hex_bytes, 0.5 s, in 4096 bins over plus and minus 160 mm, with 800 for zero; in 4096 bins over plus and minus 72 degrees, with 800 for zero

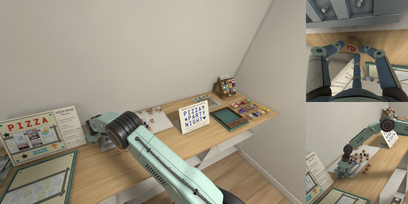R -446 704 422, -40 91 12, -29 0 -96, 31, tips 0 -43 147, 12 7 147, -12 7 146. Base. Camera 736, 0 62 79, 100 0 0

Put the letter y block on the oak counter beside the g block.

80E69563380D7FC816C7E800800800800800800800800800800800800
